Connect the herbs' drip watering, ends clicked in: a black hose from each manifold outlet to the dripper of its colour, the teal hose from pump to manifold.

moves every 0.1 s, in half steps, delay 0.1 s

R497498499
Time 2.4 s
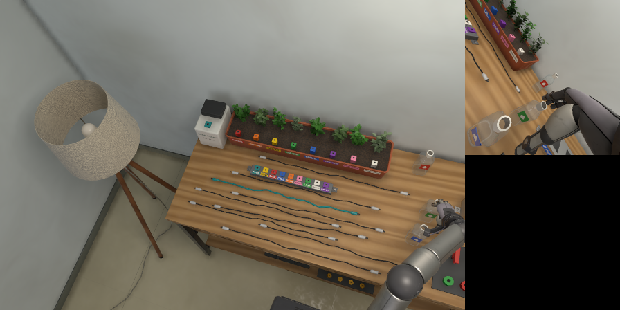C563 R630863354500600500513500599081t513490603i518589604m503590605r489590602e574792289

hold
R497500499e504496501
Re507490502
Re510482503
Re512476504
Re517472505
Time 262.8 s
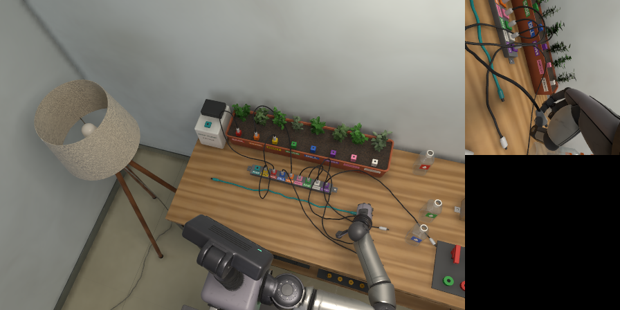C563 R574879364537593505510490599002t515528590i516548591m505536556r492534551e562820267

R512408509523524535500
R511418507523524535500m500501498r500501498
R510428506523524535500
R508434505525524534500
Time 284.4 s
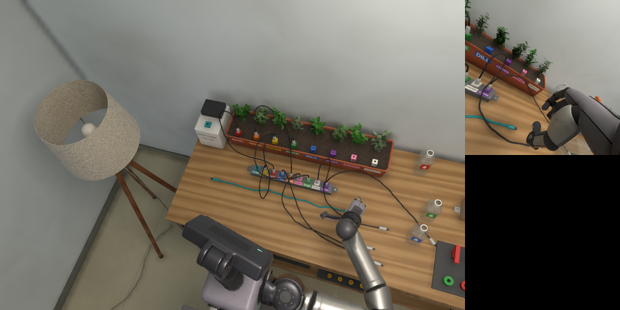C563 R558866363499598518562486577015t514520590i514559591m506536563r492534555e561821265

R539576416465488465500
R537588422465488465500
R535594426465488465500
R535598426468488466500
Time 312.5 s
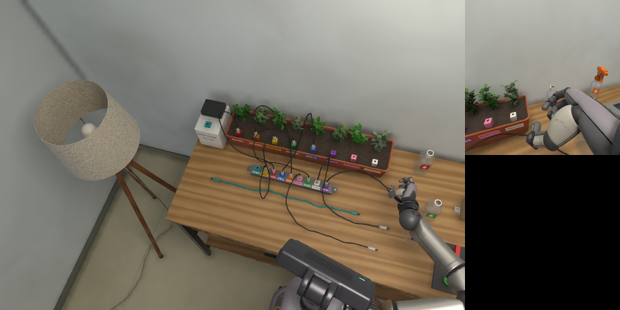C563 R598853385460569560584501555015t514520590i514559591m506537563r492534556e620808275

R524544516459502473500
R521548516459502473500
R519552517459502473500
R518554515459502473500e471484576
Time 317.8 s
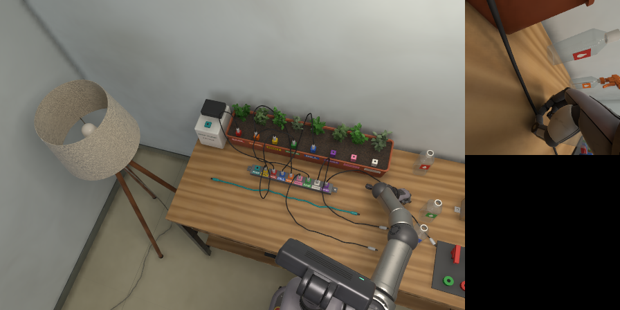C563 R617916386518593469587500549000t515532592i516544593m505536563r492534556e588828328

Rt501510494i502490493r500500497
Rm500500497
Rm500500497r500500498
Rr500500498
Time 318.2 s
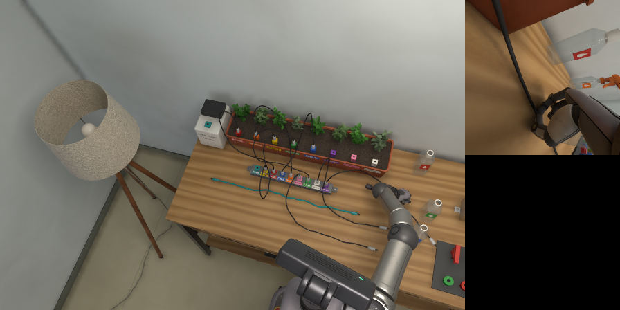C563 R617916386518593469587500549000t515532591i517544593m505537559r492534553e588828328

Rm500500497r500500498
R491498501500498500500r500500498
R476496507500492500500m500500497r500500498
R457494514500486500500r500500498
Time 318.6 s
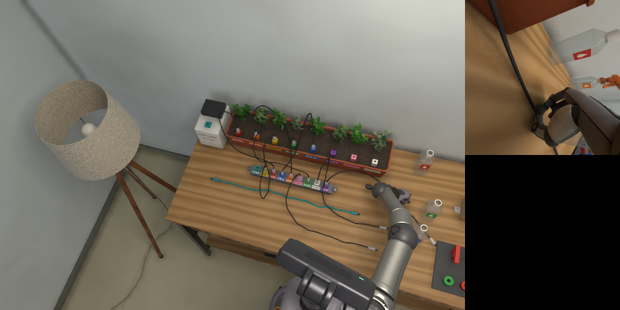C563 R617916386518593469587500550000t515532591i516544593m505537556r492534551e588828328

R443492518500482500500m500500498r500500498
R434492518500478500500t500507496i501492495m500501498r500501498
R428494520500476500500t500505497i500494496
R425496519502474499500m500501500
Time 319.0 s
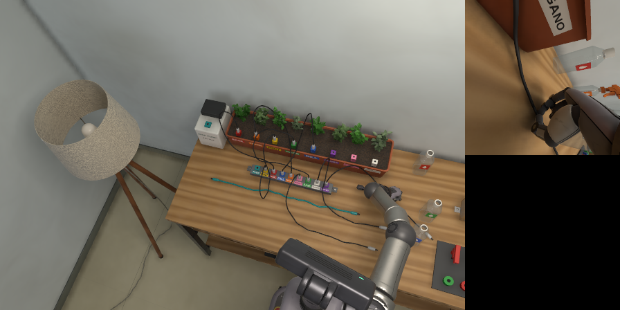C563 R608915389521593471581500559000t515532591i516544593m505537553r492534548e586826329

R421498519500474500500m500500501r500501500
R421498516500474500500
R420496515500474500500
R421496512500474500500r500500501
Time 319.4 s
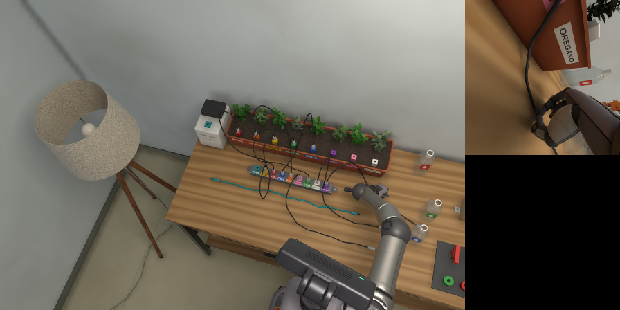C563 R595915393525593474571500570000t515532591i516544593m505537554r492535548e582824332

R419498509500476500500m500500501
R422498507500476500500
R427498506500478500500
R442498504500482500500
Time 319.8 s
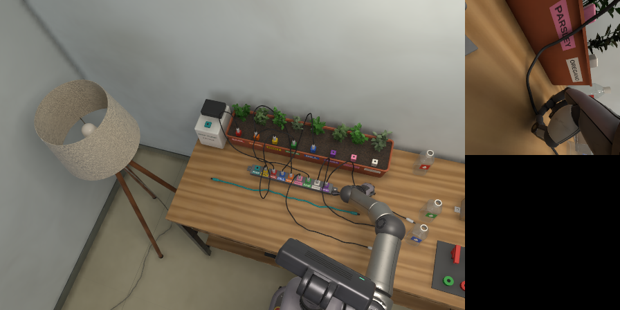C563 R583915395529593478561500580000t515532591i516544593m506537555r492535549e578823334

R464498503
hold
hold
R497498499
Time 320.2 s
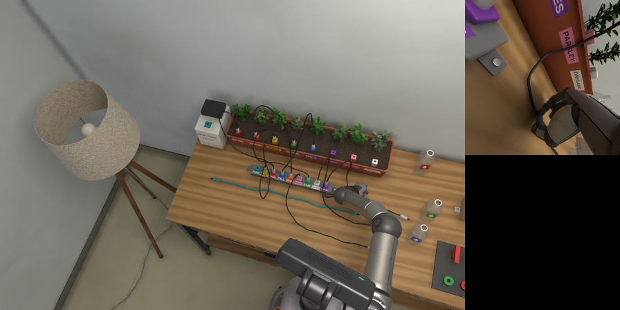C563 R577915395530593480556500583000t515532591i516544593m506537555r492535549e576822335

hold
hold
hold
hold
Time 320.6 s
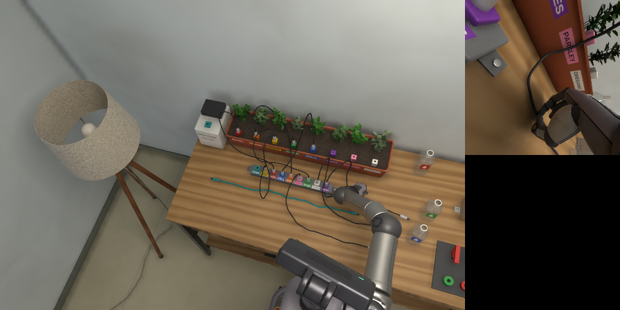C563 R577915396530593480555500583000t515532591i516544593m506537555r492535549e576822335

R499496498i501495497
R499494498t500500498i500501498m500500502r500500502e509498495
R499492498t500492500i499510499m500498504r500499505
R499490498t499488500i498514499m500498504
R494470501t499489501i498513500m500498504r500499504
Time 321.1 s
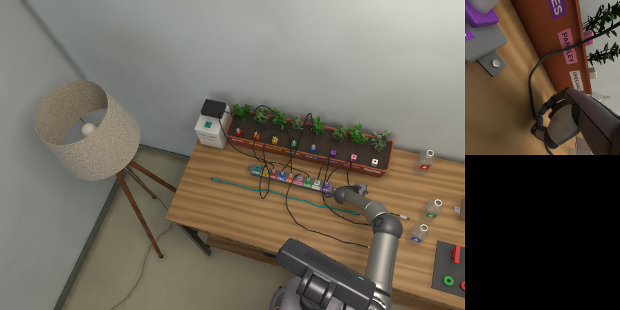C563 R577914395530593480555500583001t515529591i515549591m506536557r492534552e576822335

R486444508i499507500m500501504r500500503
R479418512t500498499r500500502
R478402513t500499499
R485388506
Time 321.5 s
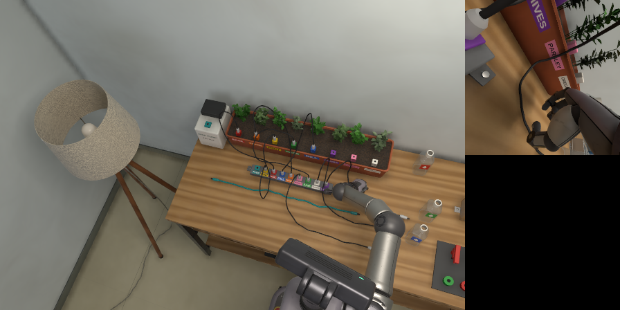C563 R575905397530593480555500583015t514520591i514559591m506536562r492534555e577817334

R499380498499498498500
R528388481497498495500
R559406463496498493500
R586438444495498491500
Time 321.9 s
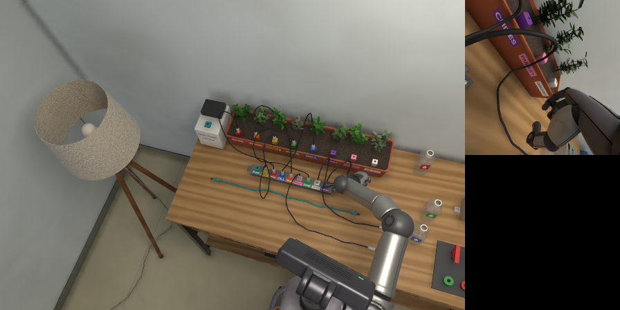C563 R576887396531593480555500584015t514520590i514559591m506537562r492534556e580804332

R599470436494498490500
R603508434493498488500e563488453
R599538436491498489500
R594564439491498489500
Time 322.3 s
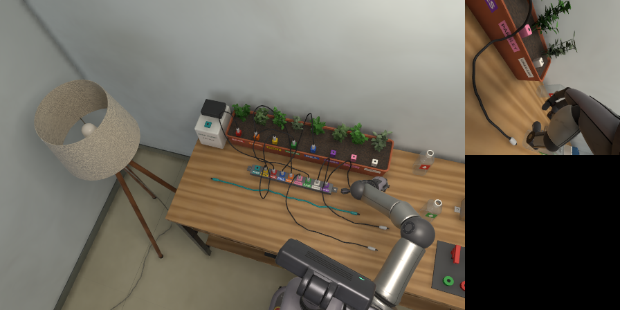C563 R593883386537590477554499584015t514520590i514559591m506537562r492534556e590796323

R587576446494498490500
R573584454495498491500
R556584465
R539578475
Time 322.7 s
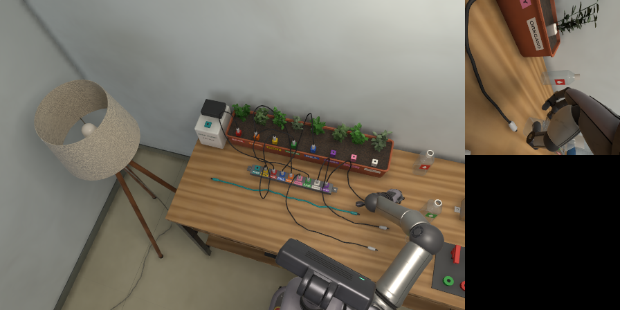C563 R607895377542587474553500585015t514520590i514559591m506537562r492534556e597801320

R525568483
R514546489
R506524494
hold
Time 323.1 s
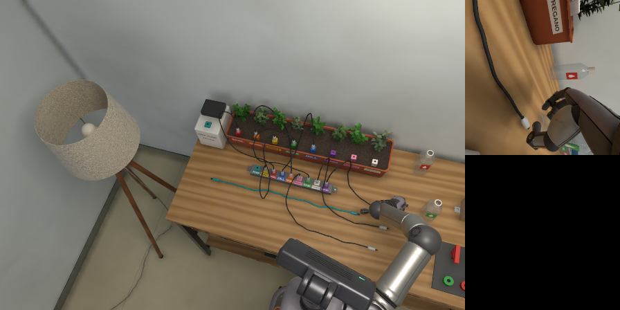C563 R612906374542587474552500585015t514520590i514559591m506537562r492534556e598808321

hold
hold
Re505506497
R496500498e524524481
Re537540469
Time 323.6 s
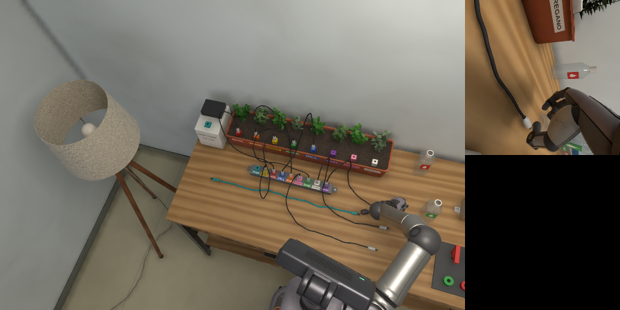C563 R612907374542587474552500585015t514520590i514559591m506537562r492534556e598809321

Re545556459
R497498499
hold
hold
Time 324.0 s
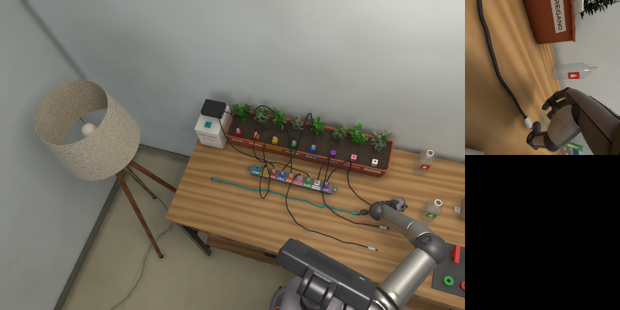C563 R612907374542587474552500585015t514520590i514559591m506537562r492534556e604816315

hold
hold
hold
hold
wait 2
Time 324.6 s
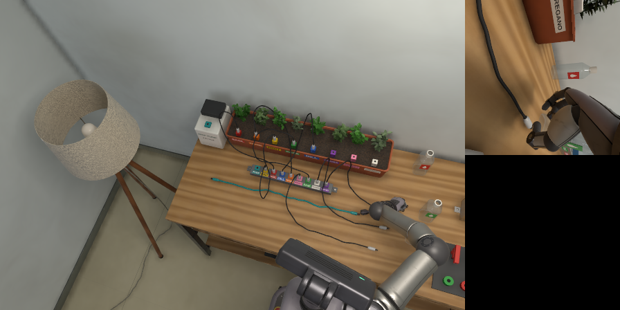C563 R611907374542587474552500585015t514520590i514559591m506537562r492534556e604817315

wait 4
R499498498
hold
hold
R511512491500492500500t500502500
R522526487500486500500i500497499r500500499
R531538482499482498500t501503500i501497500r500499500
R529538483500482500500t500501500i500498500
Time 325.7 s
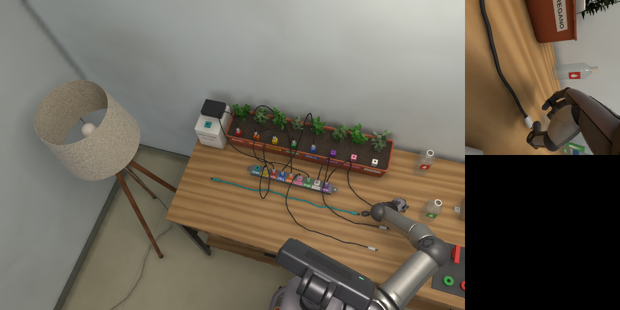C563 R613909373543587475550500587014t514521590i514558591m506537562r492534555e605818314

R520536486500486500500t501505499i501496499m500500498r500500498
R509530492t500499500i500499500m499500500r500501500
R502520496t500502499i500496499m500500499r500501499
Rt500499500i500500501m500500501r500500501
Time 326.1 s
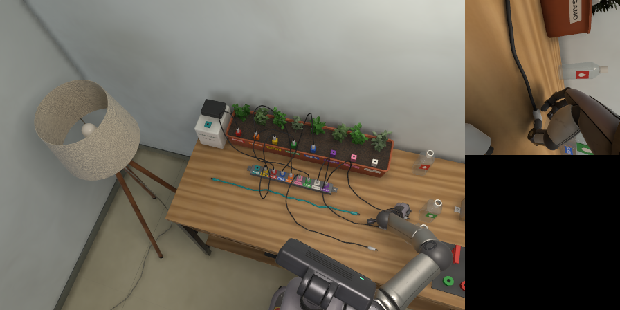C563 R617915371545587479542500591009t514524590i515555591m505537561r492534554e607820312

Rt500503499i500497499m500500499r500500499
Rt500499501i500502501m500500501r500500501
Rt500499501r500500501
hold
hold
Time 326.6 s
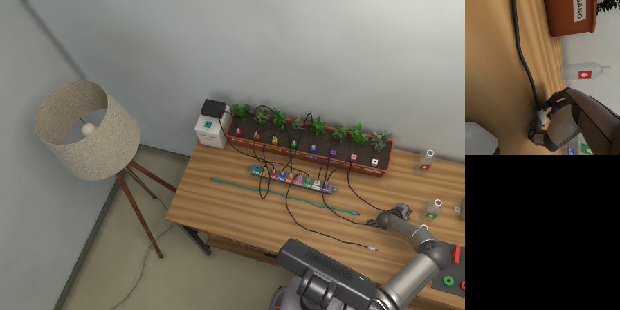C563 R618916371545587479542500591009t514523590i515555591m505536562r492534556e607821312

R498500501
R498502501i499501501
hold
Ri499502501
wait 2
R500500500t500505500i500496500
hold
R499498498i501495500
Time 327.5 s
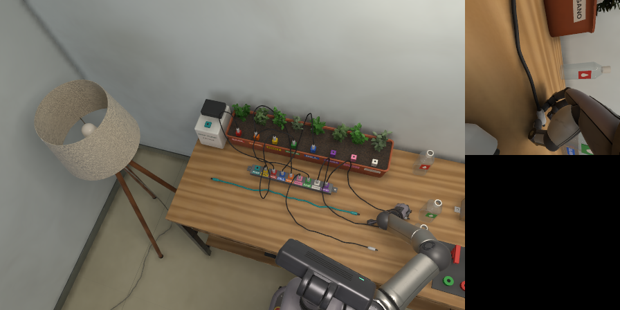C563 R618916371545587479542500591007t514525590i515554591m505536562r492534556e606821312

R499494498i501495500
R496470498t500499500i500498500
R494440501502500503500t501503498i501496498m500500499r500500499
R482408508510502513500t502508495i502492495m500500497r500500497e528448460
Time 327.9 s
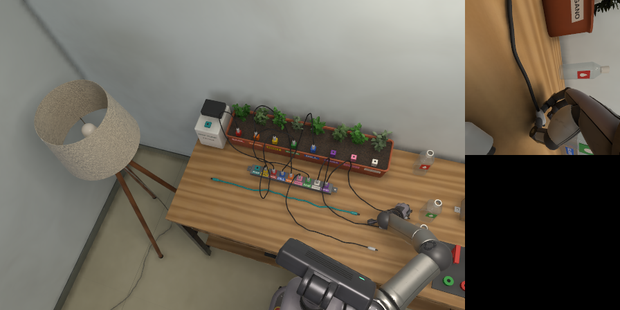C563 R618914371545587479542500591004t514527591i515550592m505536562r492534556e607820312

R471388515519506524500t501505497i501495497
R463376520524508532500t501506497i501494497m500500497
R458374523526508536500t501506498m500500497r500500498
R451378522527508537500r500500498
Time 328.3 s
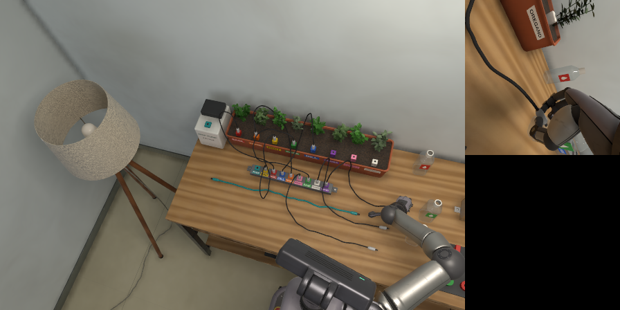C563 R613897374533594487545497589002t515528589i516549591m505537559r492534553e611811304

R443386522528508539500m500500497r500500498
R433398521528508539500r500500498e518482452
R422412518528508539500m500500498r500500498e514490464
R408430517530508538500m500500498r500500498
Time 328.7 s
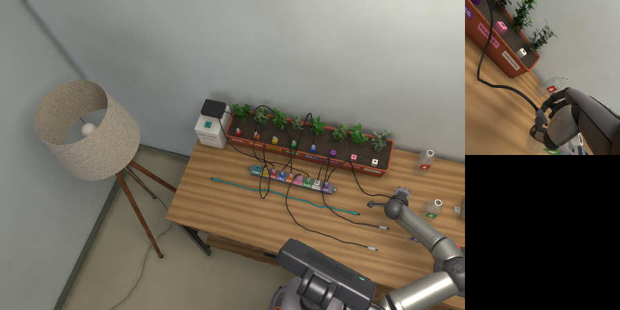C563 R603878378511599502550493586002t515528590i516549591m505537555r492534550e615804295

R396442517530508538500
R385456515531508540500m500501498r500501498
R378464514529508541500
R374470512529508541500
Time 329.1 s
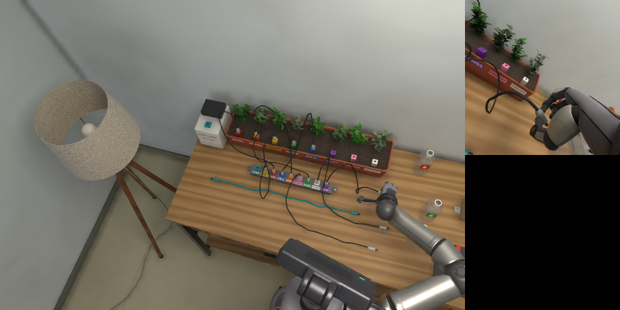C563 R585869382489598519556490582002t515528590i516549591m505537553r492535548e615804293

R373472513528508539500e491518531
R374468512528508539500r499501499
R377466513528508539500
R384456513531508540500
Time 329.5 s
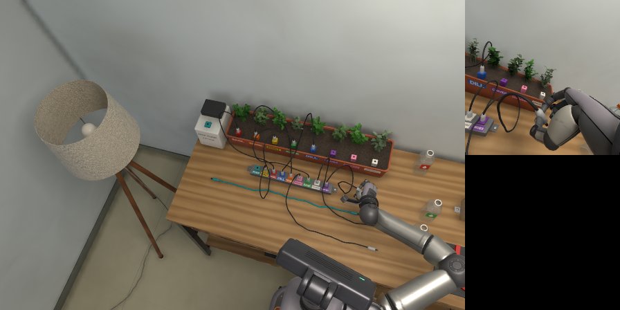C563 R564864385470589535562490578002t515528590i516549591m505538553r491536547e614806298

R396452517531508540500
R432460538531508540500
R468478563529508541500e489542525
R501498588529508541500e492558521
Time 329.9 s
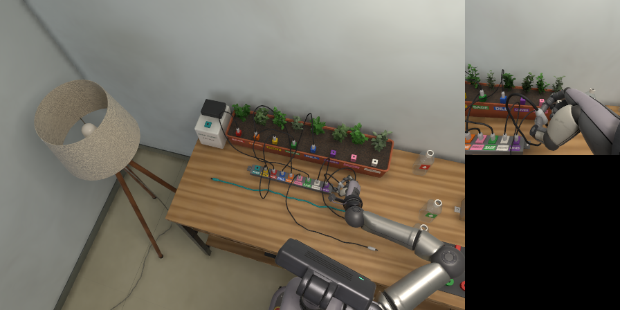C563 R549857390453572551568492573002t515528590i516549591m505538553r491536546e611809305

R520514604528508539500t501507497i500492496
R532524613530508538500t502509496i501491495
R537532617530508538500t502511495i502489494
R538542615528508535500t502512494i503488493e466594529
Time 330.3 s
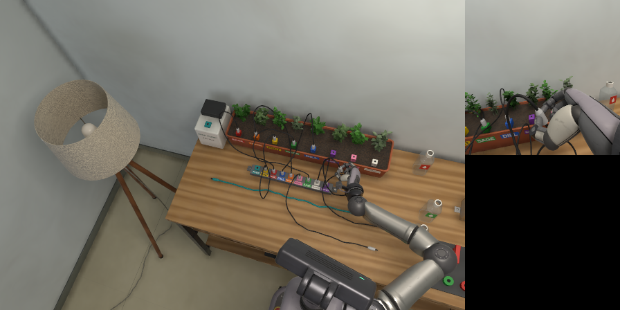C563 R551858407442551564572496569002t515529590i516549591m505538553r491536546e609818309

R536554604523506531500t501513493i502487492
R529564585516504523500t502514493i503486492
R523570563510504513500
R515570545506502506500i503486491
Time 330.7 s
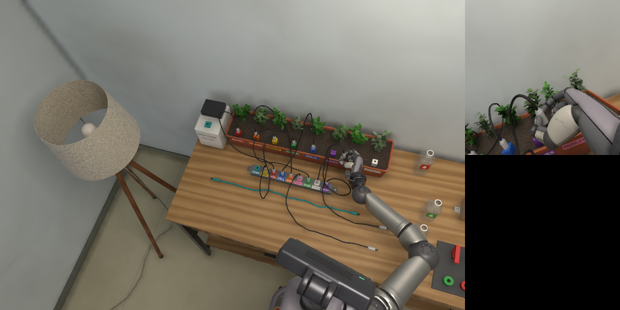C563 R557866424437532570574500567002t515529589i516548591m505538553r491536546e603833314

R509564532
R504546519t501510495i502489494
R502524508t500506498i501493497
R499508503
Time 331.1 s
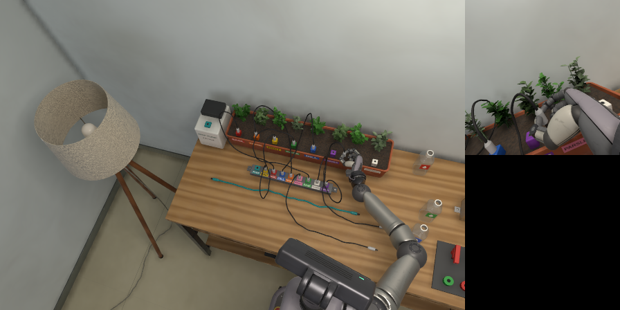C563 R559876430437530571575500566002t515529590i517548591m505538553r491536546e596842317

Ri499493496
hold
hold
hold
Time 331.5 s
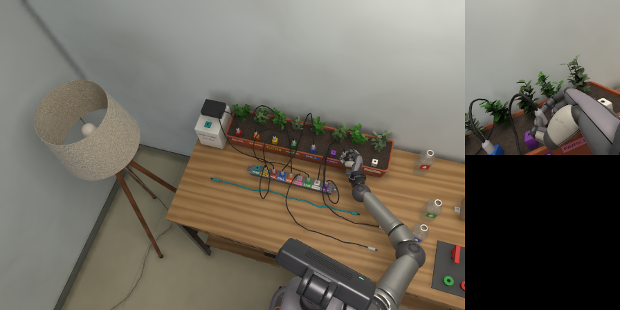C563 R559876430437530571575500566002t515528590i515549592m505538553r491536546e595843317

hold
R484504512504500502500
R470508525506500506500
R459514536507500508500
R456514540510502508500
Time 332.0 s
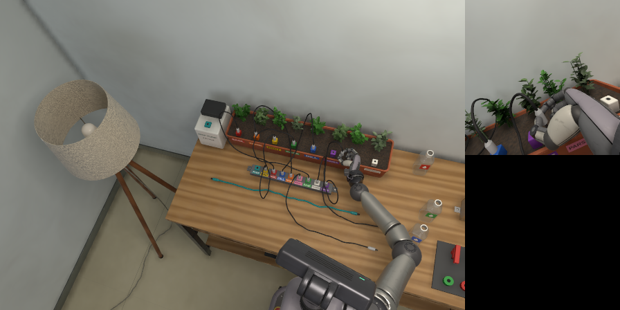C563 R557877432436527572575500566002t515528590i515549592m505538553r491536546e593845318

R459520533509502507500
R469524526506502506500
R480524514
R490520506501500502500
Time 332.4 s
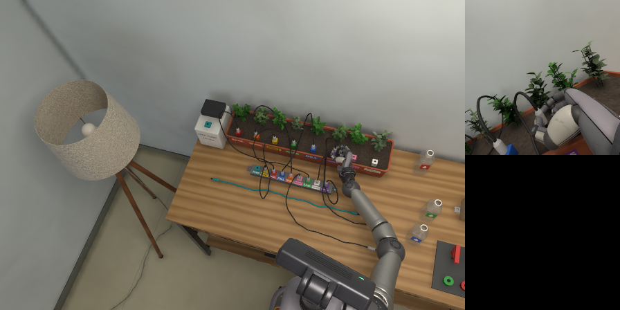C563 R551880438436522573575500566002t515528590i515549592m505538553r491536546e583851322

R496514500
R497510499
R499510498t501507497i502492495
R499510498t501509496i502491494
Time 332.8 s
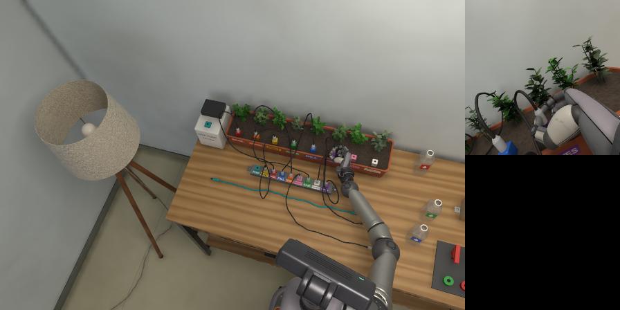C563 R550882439435521573575500566002t515528590i515548592m505538553r491536546e579853323

R497510499t500510495i502489493
Rt500512495i502488493
Rt500513494i502487492
Rt500515493i500486491
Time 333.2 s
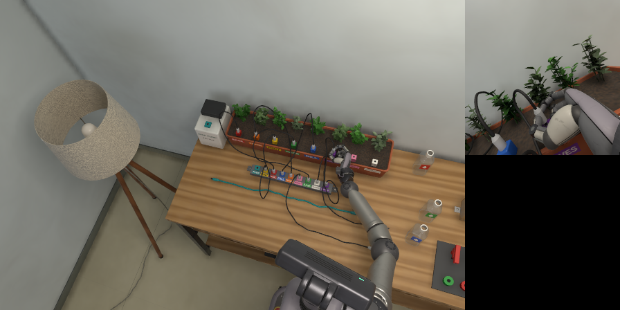C563 R550883439436521573575500566002t516528590i517548591m505538553r491536546e578854323

hold
hold
Ri502485490
R498506497499500498500t501517491i503483488
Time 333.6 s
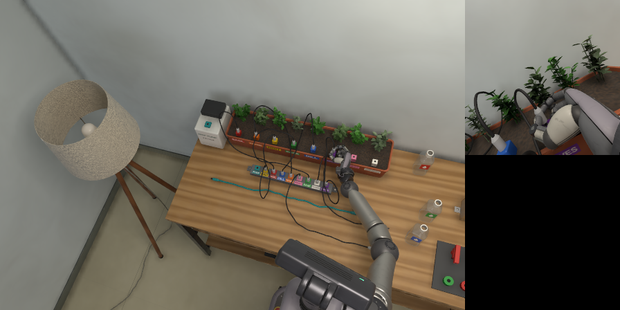C563 R550883439436521573575500566001t516529590i517548591m505538553r491536546e578854323

R496510498495500496500t501518489i503482486
R495514496490500492500
R494518494489500490500t501518490
R495522491490500492500
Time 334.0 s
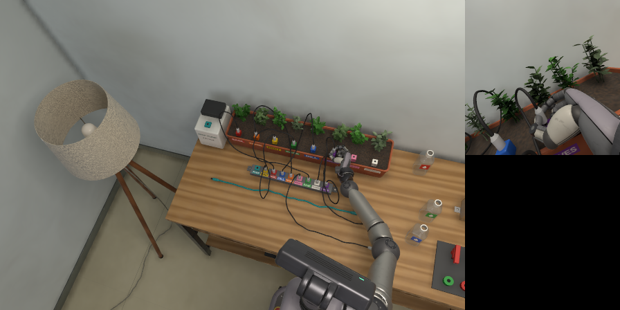C563 R550883439436524573575500566001t516530589i516548591m505538553r491536546e579852323

R495524491492500495500
R495526491
hold
hold
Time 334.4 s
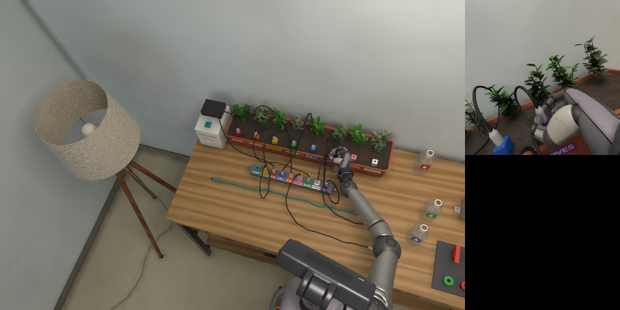C563 R550884438437528573576499566001t517530589i516549592m505538553r491536546e580850324

hold
R498514497t500512494i502487492
R498506497t500503499i500496499
R499500498t500499500i500501500
R497494499497498499500t500497500i500502500
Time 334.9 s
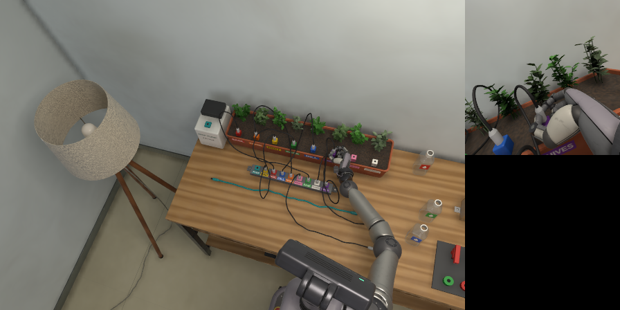C563 R550885438437529572575500566001t517530589i516550592m505538553r491536546e580850324

R498484501t499496500i500503500
R499474503496500498500
R501470502495500496500i500502499
R501474502494500494500t499499500i499502499m500499504r500499504
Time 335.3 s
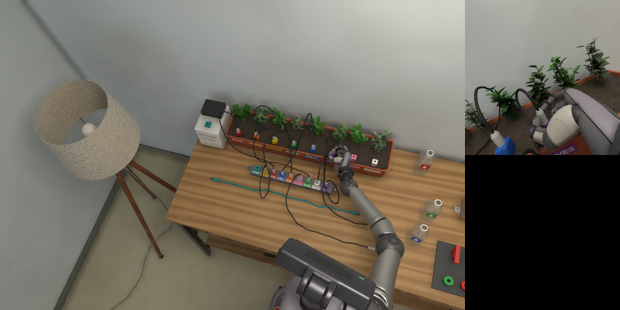C563 R550882438437531571575501566007t517526589i516553592m505538553r491536546e582848325

R500482500t498499501m500500505r501498505
R500488500t498499501i499501500m500500505r501498506
Rm500500505r500499505
Rm500500504r500500504
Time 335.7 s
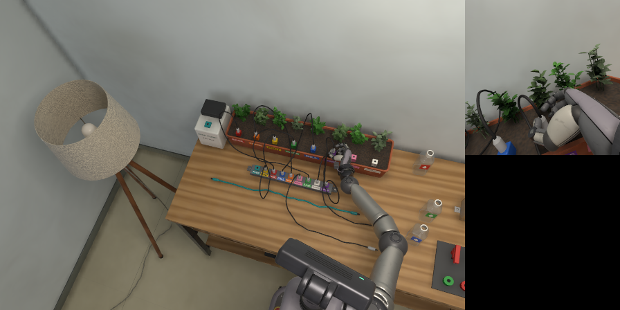C563 R550880439438533571575500566008t515525590i515555591m505537558r492534552e583843326

Rt500499500m500500504
Rm500500502
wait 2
R497498499t500505500i501495500
R496496500
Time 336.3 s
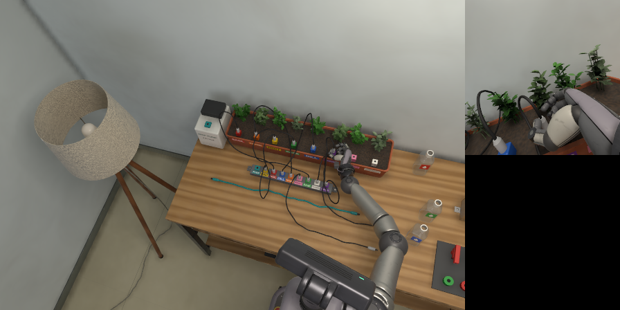C563 R550879439438533571575500566009t515524590i515555591m505537562r492534555e584843326

hold
Ri500495500
Ri500495500
Rt500496500i500495500
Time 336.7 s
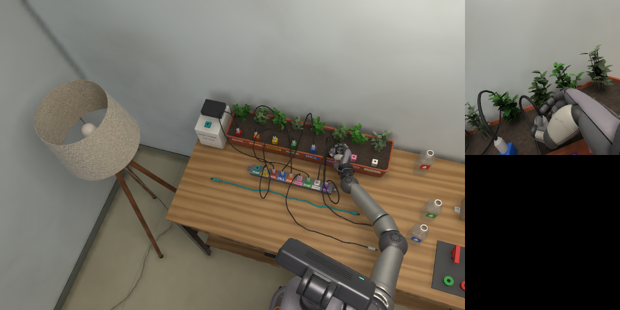C563 R550879439438533571575500566001t515529590i515549592m505537562r492534555e583843326

Ri501495500
Ri501495499
Ri501495499
Ri501496499
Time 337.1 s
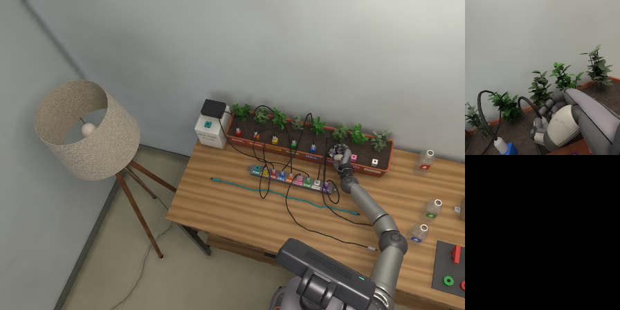C563 R550879439438533571575500566002t515525590i516543591m505537562r492534555e583843326

Rt500502500i500499500
Rt501510496i501493495m500500499r500500499
Rt502517492i503487490m500500497r500500497
Rt502518491i503485488
